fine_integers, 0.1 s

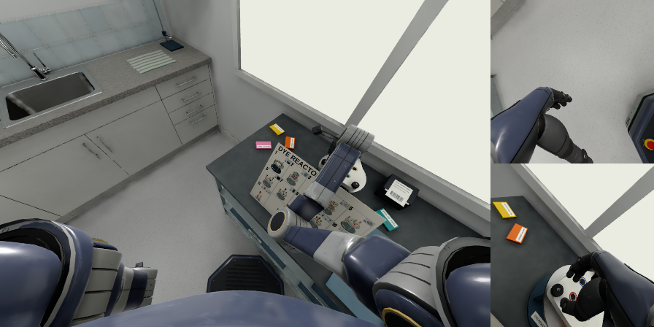R 532 -328 1024, 0 -1 -100, 86 -51 0, 35, tips 15 22 124, 24 72 126, 6 72 125, -10 40 66, -21 39 59. L 29 468 594, -38 -44 -81, -38 -72 57, 96, tips 15 12 123, 21 -106 124, 4 -106 125, -13 -107 122, -28 -104 102. Base. Camera 104 4 1570, 57 2 -82, 4 -100 0
53229,-32839,102433,27224,15574,-68,3550,1472,2178,12403,2379,7223,12574,635,7232,12516,-1023,4031,6560,-2124,3915,5944,2889,46784,59392,24685,-6649,-3604,9600,1506,1201,12308,2110,-10567,12423,400,-10621,12530,-1254,-10689,12155,-2815,-10438,10221,0,0,0

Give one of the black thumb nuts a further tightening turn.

51890,-33992,103996,25900,17817,-19,3566,1436,2139,12450,2376,7228,12572,583,7228,12574,-1030,4023,6548,-2156,3916,5882,2889,46746,59410,24689,-6651,-3600,9600,1505,1198,12309,2110,-10566,12424,400,-10619,12530,-1254,-10691,12154,-2814,-10437,10222,-7,-2,1
